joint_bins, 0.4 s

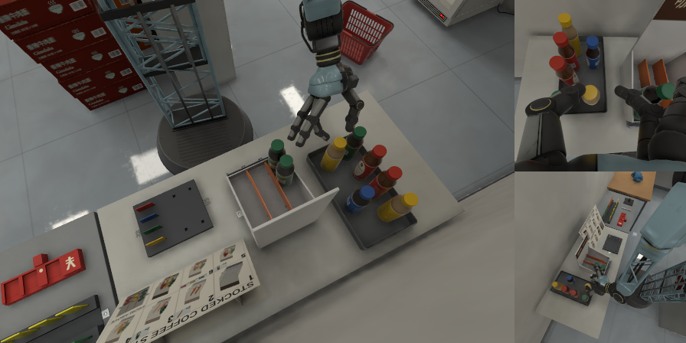R joints -35 62 21 112 56 -51 63, 584 468 255, 67 6 -74, 12 -99 3, 51, tips 0 -38 176, 30 125 157, 0 36 178, -30 125 157. Torso joints 813. Base. Camera 913 184 902, -38 5 -93, 24 97 -4

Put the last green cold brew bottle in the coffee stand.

94 159 137 61 204 85 118 86 128 128 128 128 128 128 128 128 128 128 128 128 128 128 128 128
